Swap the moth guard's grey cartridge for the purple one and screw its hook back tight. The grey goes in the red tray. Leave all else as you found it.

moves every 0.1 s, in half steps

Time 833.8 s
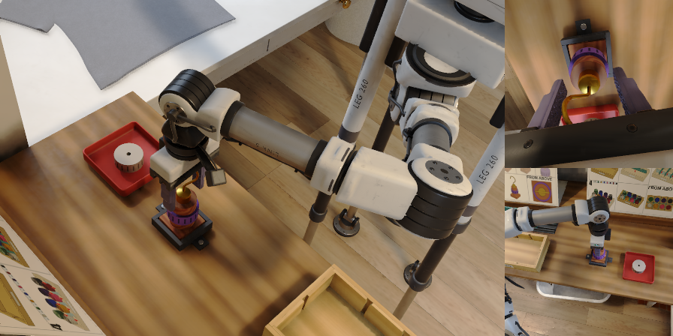C551 R496713404500600500442500418058e580659371

R500500500500386500500e498506498
R500500500500384500500e500504498
R500502500500384502500e498508498
R500500500498384500500e502502498
R500500500500386500500
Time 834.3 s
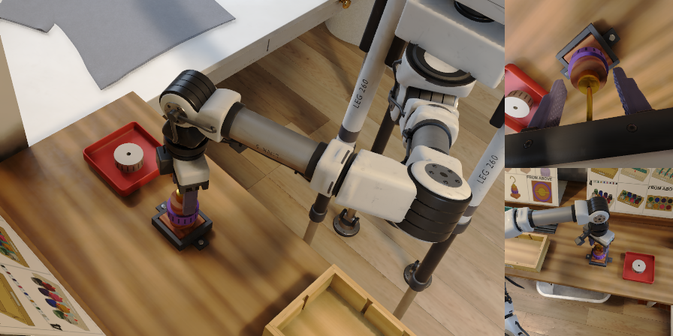C551 R496714404500600500542500409058e580660370

R500500500500386500500e500500500
R500500500500384500500e500500500
R500500500500384500500e500504498
R500500500500384500500e498502500
R500500500500386500500e500500500
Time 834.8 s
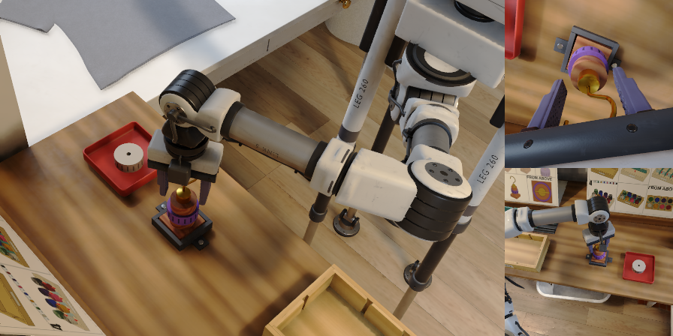C551 R496713404500600500600500491058e580660370

R500500500500386500500e498504500
R500500500500384500500
R500500500500390500482e503480506
R500498500498416500500
R500498500500446500500
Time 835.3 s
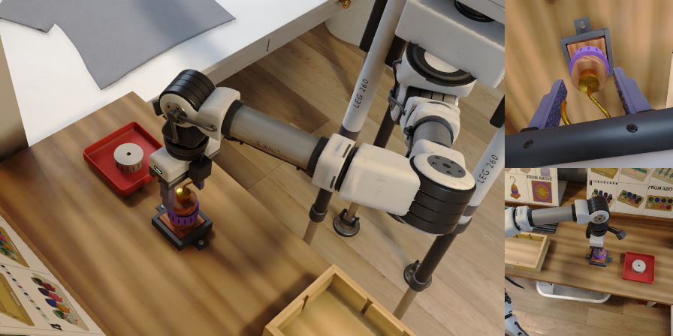C551 R496713404500600500565500576058e580656372

R500500500500472500500
hold
hold
R500500500500500500473
hold
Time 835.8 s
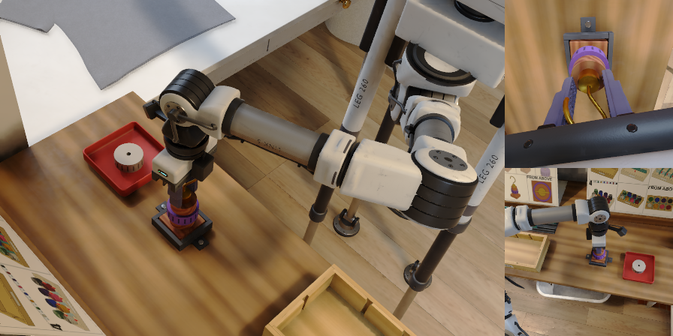C551 R496713404500600500555500583026e580655372

hold
hold
R500500500500504500500
R500502500500516500500
R500502500500534500500
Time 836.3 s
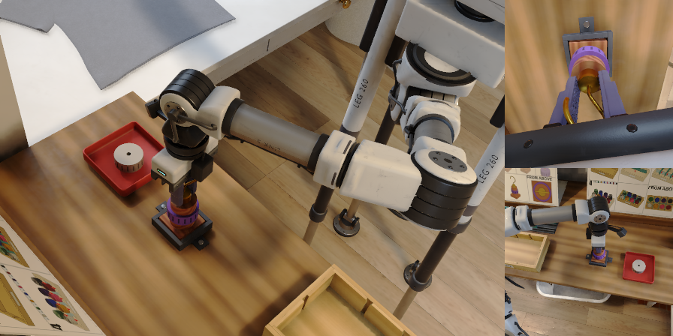C551 R496713404500600500561500579025e580656372

R500502500500568500500
R500502500500598500500e495536487
R500502500500612500500
R500502500500614500500
R500502500500616500500
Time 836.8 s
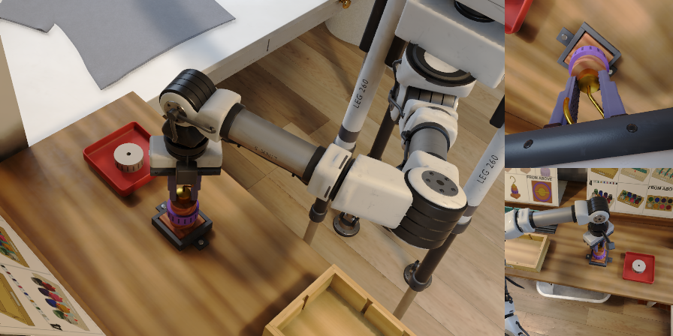C551 R496713404500600500600500501025e579663370

R500502500500616500500
R500502500500616498500e491534493
R500502500500616498500
R500502500500616498500
R500502500500614500500e500500500
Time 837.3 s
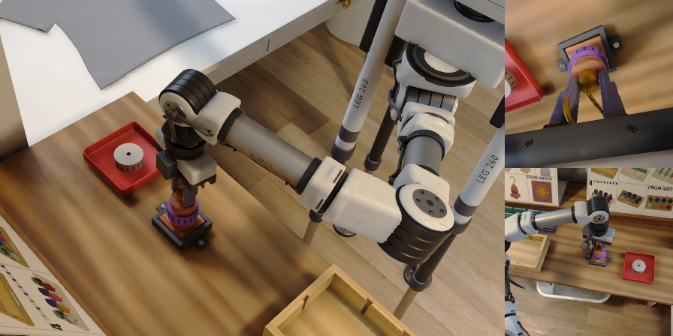C551 R496714404500600500559500419025e577671368

R500502500500614500500
R500502500500616500500
R500502500500616498500e498496502
R500502500500616500500
R500502500500616500500
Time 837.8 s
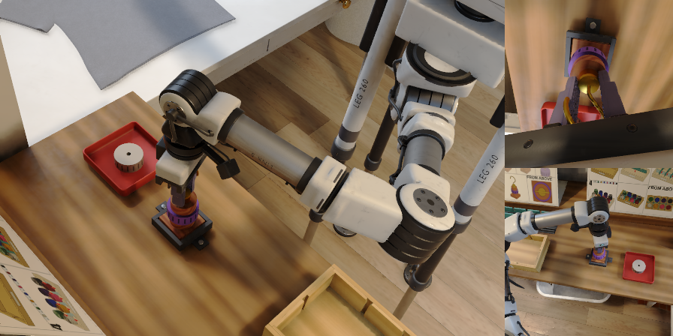C551 R496714404500600500451500413025e577671368

R500502498500616500500e502498500
R500502498500614500500e504486502
R500500498498614500500
R500502500498612500500e502496500
R500502500500606500500e502490502
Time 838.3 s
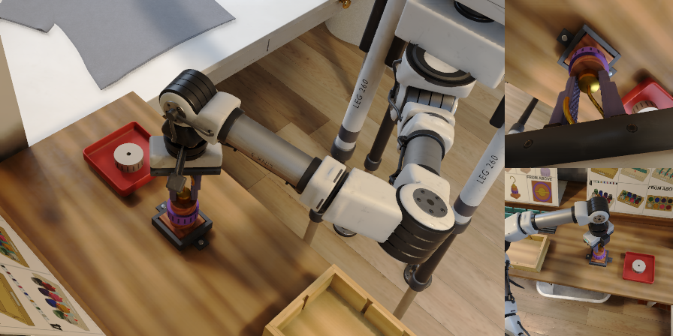C551 R496714404500600500400500496025e577670368

R500500498500594500500
R500500498500582500500
R500500500500564498500
R500500500498548498500
R500500500498528500500
